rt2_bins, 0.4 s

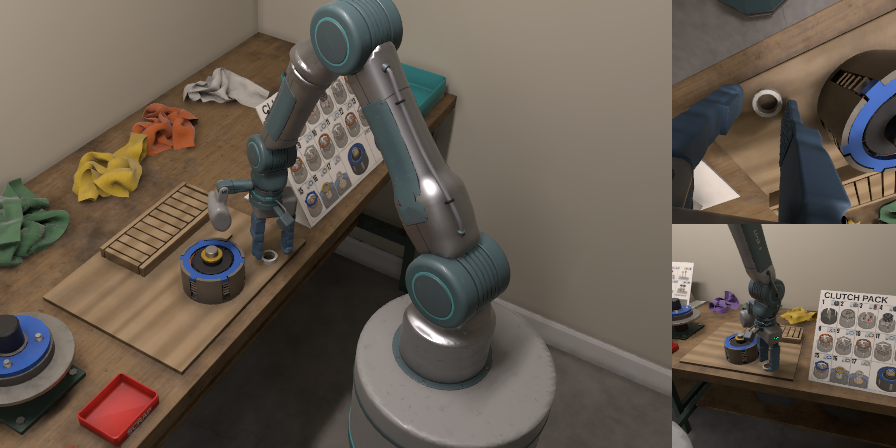R 496 24 43, 4 10 -99, 41 91 11, 46. Base. Camera -407 745 1108, 52 -55 -65, -69 -72 5

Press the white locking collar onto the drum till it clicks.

0 128 128 115 128 128 128 124 128 128 128
